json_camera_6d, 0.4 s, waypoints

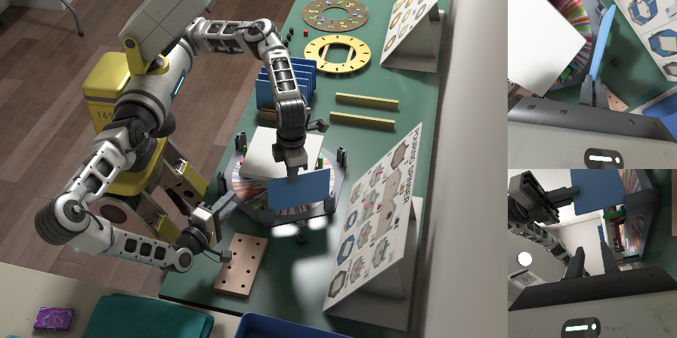R -57 79 1472, 57 -60 56, 5 71 70, 30. L 95 22 1490, 5 71 70, 24 67 -70, 3. Base. Camera 1227, -5 -71 -70
{"right": {"position": [-0.057, 0.079, 1.472], "rotation": [0.819, 0.373, -0.436, 0.051, 0.709, 0.703], "gripper": 0.030}, "left": {"position": [0.095, 0.022, 1.490], "rotation": [0.969, -0.206, 0.134, 0.240, 0.674, -0.699], "gripper": 0.003}, "base": [0.000, 0.000, 0.000]}

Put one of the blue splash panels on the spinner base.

{"right": {"position": [-0.060, 0.082, 1.468], "rotation": [0.819, 0.373, -0.436, 0.053, 0.708, 0.704], "gripper": 0.030}, "left": {"position": [0.095, 0.025, 1.495], "rotation": [0.969, -0.207, 0.135, 0.242, 0.677, -0.696], "gripper": 0.000}, "base": [0.000, 0.000, 0.000]}
